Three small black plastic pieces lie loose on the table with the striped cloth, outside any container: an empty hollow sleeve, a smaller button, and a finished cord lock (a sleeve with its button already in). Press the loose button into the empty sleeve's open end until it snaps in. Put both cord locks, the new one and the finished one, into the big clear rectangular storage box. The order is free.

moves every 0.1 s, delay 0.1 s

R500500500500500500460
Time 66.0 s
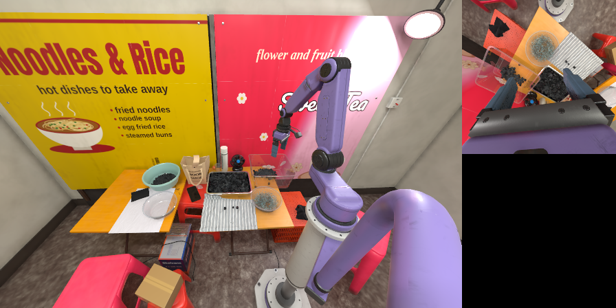C533 R566618432500600500433500426094e580512387

R497505500500499500460
R492512499500498500460
R484523498500496500460
R476534497500493500486
R472540496500492500500
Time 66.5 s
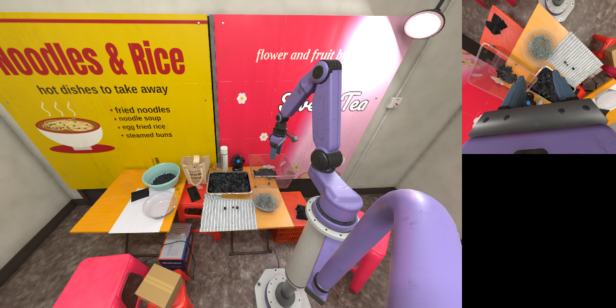C533 R561625431500600500437500422054e577514392

R471542497500492500500
R470543497500492500500
R470543497500492500500
R470542497500492501500
R470542497501491501500
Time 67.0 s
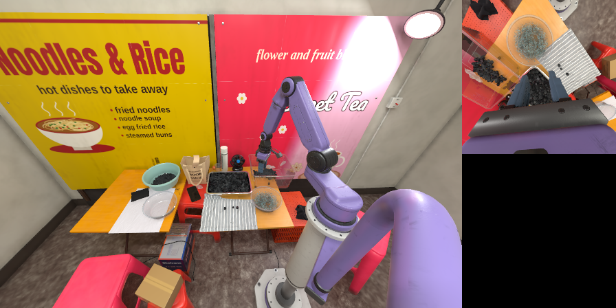C533 R544650429501600499450500413040e558527408

R470542497501491500500
R470542497500492500500
R471542497500492500500
R471543496500492500500
R470543497500492501500
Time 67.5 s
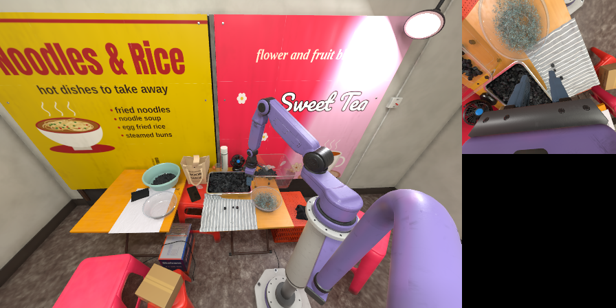C533 R528674427501600500465500406040e538548416

R471542497500492501500
R471542497500492500500
R470542497500492500500
R471542497501492501500
R472543497501492501500
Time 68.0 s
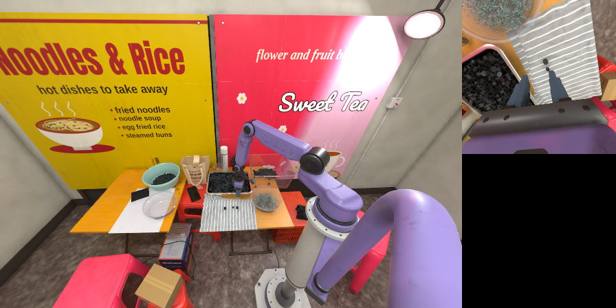C533 R511698425500600500480500402040e524573415

R477542497500493500500
R484539498500495500500
R491531500
R496520500
R499510500
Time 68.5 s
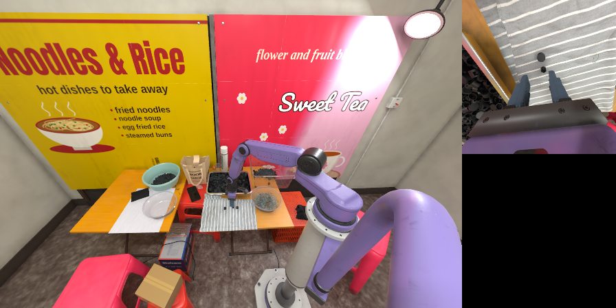C533 R502718424501600500489500401040e519597410

hold
hold
R500500500
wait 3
R502501496500499500500
R503503493
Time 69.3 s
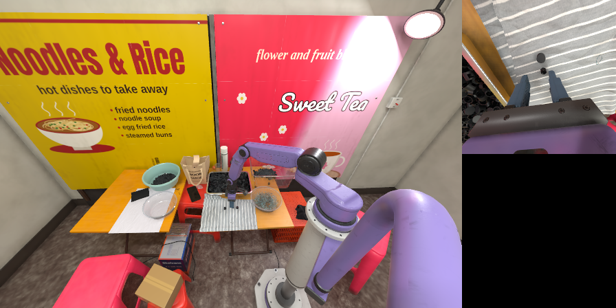C533 R502720424500600500489500401040e519600409

R503508493500499500500
R503512495
R502511498
R500507500
R499503500
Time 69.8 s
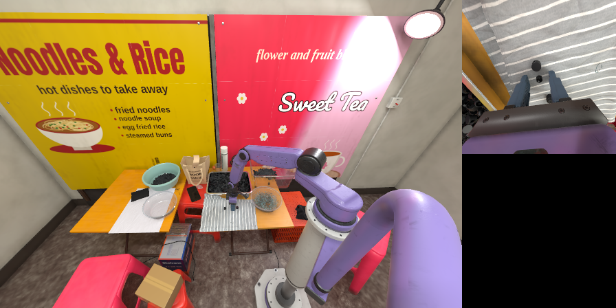C533 R503725421500600500490500400040e519603408

R500501500
hold
R500500500500500500460
hold
hold
hold
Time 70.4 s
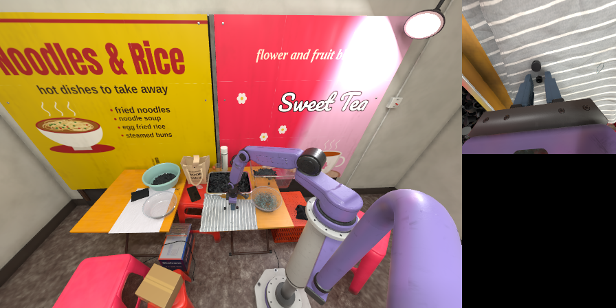C533 R503725421500600500490500400012e519604407

hold
hold
hold
hold
hold
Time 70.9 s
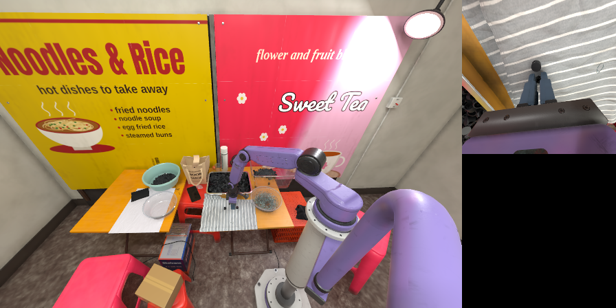C533 R503725421500600500490500400011e519604407

hold
hold
hold
hold
R500491500
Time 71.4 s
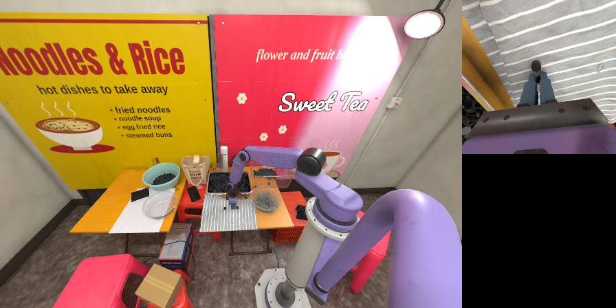C533 R503725421500600500490500400011e519604407

R503483498
R515479491
R528480484
R537487478
R542496474
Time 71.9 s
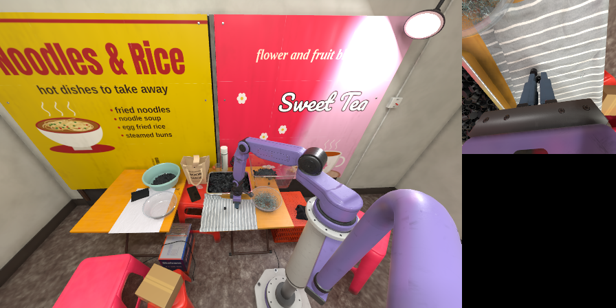C533 R512716416500600500490500400011e519593410

R544500473
R545500473
R545500473
R544501473e512510501
R543503474
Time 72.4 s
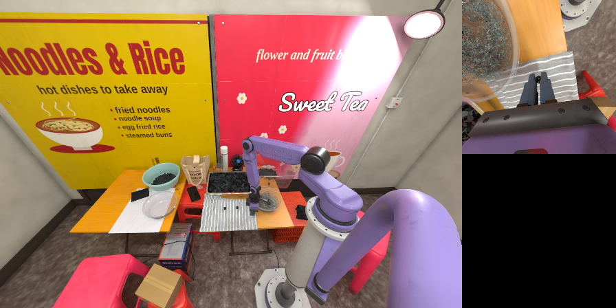C533 R536716401500600500490500400011e523593413

R539506476
R525515484
R510522494
R502520499
R500514500500500500519
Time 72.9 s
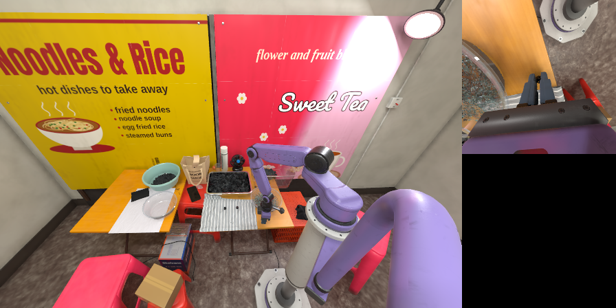C533 R550723393500600500490500400011e530604413

hold
R500502500
hold
hold
hold
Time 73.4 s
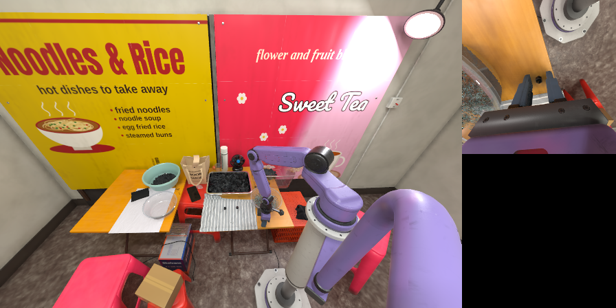C533 R550726393500600500490500400030e531607412

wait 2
R500492500
R498483501500500500510
R492476506
R483474512
R472484520
